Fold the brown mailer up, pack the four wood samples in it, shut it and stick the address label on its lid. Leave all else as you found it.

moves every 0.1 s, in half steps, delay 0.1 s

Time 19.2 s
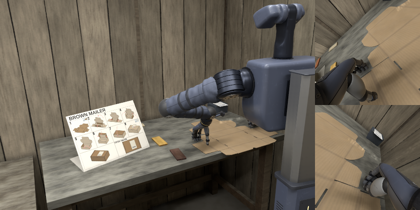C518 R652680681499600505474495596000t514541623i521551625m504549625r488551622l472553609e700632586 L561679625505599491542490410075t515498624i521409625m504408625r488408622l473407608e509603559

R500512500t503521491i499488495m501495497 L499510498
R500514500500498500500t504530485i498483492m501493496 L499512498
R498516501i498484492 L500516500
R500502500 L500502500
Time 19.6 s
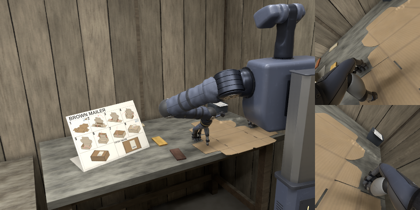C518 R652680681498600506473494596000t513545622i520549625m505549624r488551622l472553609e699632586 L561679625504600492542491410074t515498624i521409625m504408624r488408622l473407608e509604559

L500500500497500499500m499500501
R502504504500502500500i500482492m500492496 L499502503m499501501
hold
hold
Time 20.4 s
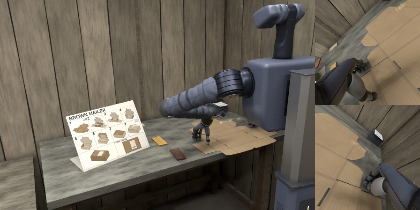C518 R651680679499600506473494596000t511546622i517552626m503550625r488551622l472553609e700634584 L563679624504599491543490410075t515498624i521409625m503407625r488408622l473407608e509604559

R484504457t503496501i505498500m500500501 L495504456
R479504455t501496500 L484504452
R476504454497498499500 L482504451m501501500
R476504454t501504498i499496498m500499499 L482504451497498499500m501501500
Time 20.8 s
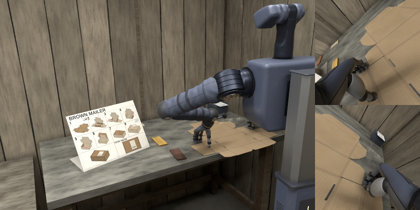C518 R647680669499600505473495596000t513543622i522551626m503550626r488551622l472553609e702637579 L561679614504599491543490410075t515498624i521409625m504407625r488408622l473407608e505604553

R479506455498498501500t503516493i498490495m501496497 L483504450m500502500e477490471
R479506455t505527487i498484492m501493496 L483502450
R480502458m501493496 L483500455497498499500i500500501
R488492475m501492496 L485492474
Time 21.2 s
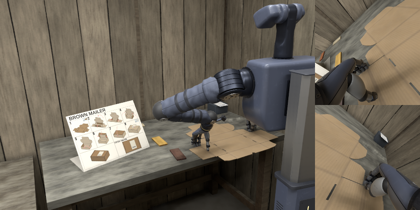C518 R643680660499600505472495596000t511547621i517551625m502550625r488551622l472553609e702639573 L557679604504599490544489411075t515498624i521408625m504409625r488408622l473407608e500603546

R496478491t507523489m502492496 L488478493
R496452478500498500500t507514494i503489495m502497497r500504500l500504500 L489456501m500499500
R494436450t505495501i503501499m501507500r500507500l500507500 L487440501m500499500
R494444430506498504500t504481503i503512500m501513500r500511500l500514500 L485434496
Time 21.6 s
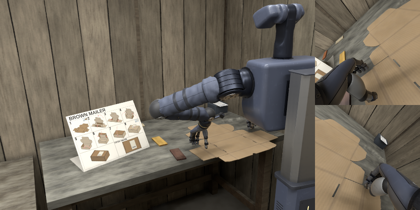C518 R642671654499600505471495596000t512547621i519553625m503553625r488555622l472557609e704639571 L554670603505599489545488411075t515498624i521408626m504408625r488408622l473407608e497598543

R492464422515494508500t502479503i501512501r500508499 L485438496499500498500e481462491
R494486417523492511500i502512501m501509501r500509500l500508500 L482460504494494487500
R495500414526490514500t500494501i501505500m500504500 L481480511489486476500
R496504411527490516500t501499501m500502500 L478488515489482472500
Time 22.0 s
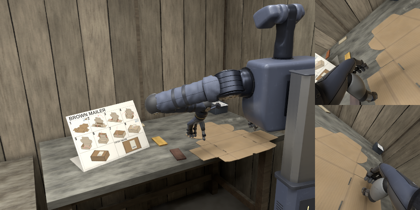C518 R640666636490597521467477592024t514527624i521566626m504566625r488566621l472568609e713640552 L551661604515598486548480414075t515498624i521408626m504408625r488408622l473407608e493591540

R495504410528490518500r500501500 L478488515489482472500
R493506410530488517500l501500500 L478488515489482472500
R493508410530488517500 L478488515489482472500
R494508412528490518500 L478490515489484472500
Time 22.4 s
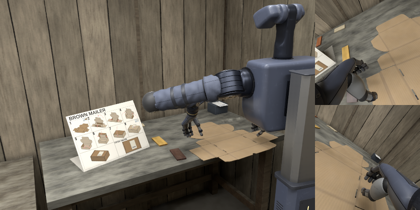C518 R638666617475588540464453581024t515527625i521566625m504566625r488567622l473569609e718636524 L547658607538591482553462424075t515498624i521408626m504408625r488408622l473407608e491588535

R494508412530490517500 L477490513489484472500
R493508410529490515500 L477490513489482472500
R495510410529490515500 L477492513487482473500
R495512410529488515500 L479492512489482472500
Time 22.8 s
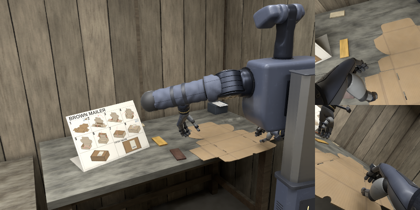C518 R637667598461574556466433565024t515527625i521566625m504566625r488567622l473569609e705626492 L543655610559578480552445435075t515498624i521408626m504408625r488408622l473407608e490586533

R493512410527488516500 L479492512489482472500
R494512417528490518500e455466455 L480490514489484472500
R496518425530490517500e491486486 L480490514487484473500
R499534450530490517500e508518518 L482492513487482473500
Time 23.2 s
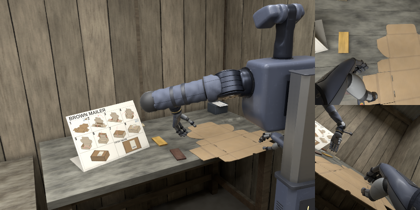C518 R635669580449554566470416546024t515527625i521566625m504566625r488567622l473569609e694619480 L539652612577562483546428447075t515498624i521408626m504408625r488408622l473407608e489587532

R500552476528488518500e513546547 L482492513489482472500
R501562493528488518500e518562571 L480492514489482472500
R503560501527490516500e518564582 L481492511489484472500
R502538504517494508500e513540556 L481492511489484472500
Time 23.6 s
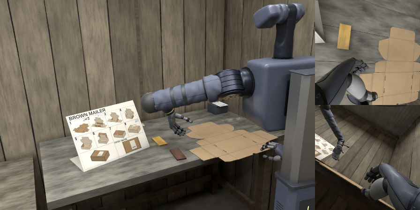C518 R635680577437532571479405524024t515527625i521566625m504566625r488567622l473569609e697631493 L535650615590542490535415460075t515498624i521408626m504408625r488408622l473407608e490588532

R501514502 L481492511489482472500
L482492508489482472500
L482492508487482473500
L483492510487484473500
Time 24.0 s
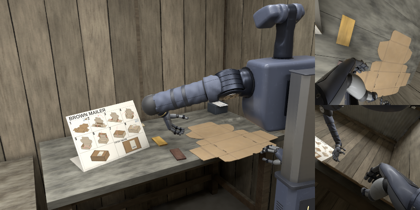C518 R635681577437530571480405522024t515527625i521566625m504566625r488567622l473569609e698632496 L531647618598521501520406472075t515498624i521408626m504408625r488408622l473407608e491591533

L485494511490484474500
L490496507495490485500
hold
hold
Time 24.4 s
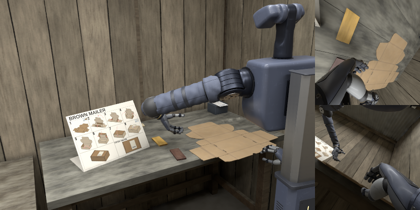C518 R635681577437530571480405522024t515527625i521566625m504566625r488567622l473569609e698632496 L529645620599509507510403477075t515498624i521408626m504408625r488408622l473407608e492593533

hold
hold
hold
R501504515e508508516
R499506531e517516532
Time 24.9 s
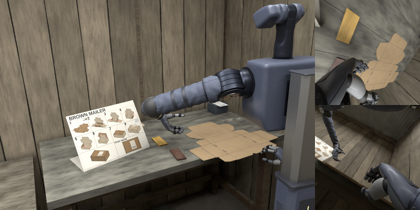C518 R635682579437530571480405522024t515527625i521566625m504566625r488567622l473569609e699633497 L529645620599509507510403477075t515498624i521408626m504408625r488408622l473407608e492593533

R495506536e520518537
R492504535e517516536
R488502532500500500500e513514533
R486500531e511514532
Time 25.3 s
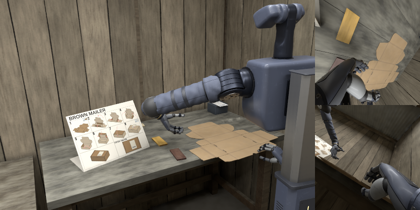C518 R633683586436530571480404522024t515527625i521566625m504566625r488567622l473569609e702636505 L529646620599509507511403477075t515498624i521408626m504408625r488408622l473407608e492593533

R484500532e502514528
R485500529
R491500518
hold
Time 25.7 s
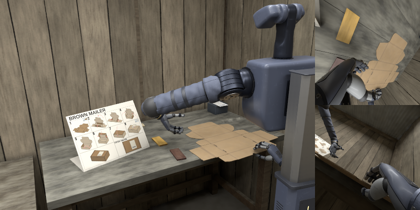C518 R630683592436530571480405522024t515527625i521566625m504566625r488567622l473569609e702639510 L529646620599509507511403477075t515498624i521408626m504408625r488408622l473407608e492593533

hold
Rt500505500i500496500m500496500r500496500l500496500
Rt500506500i500495500m500495500r500495500l500495500
Ri500495500m500495500r500495500l500495500
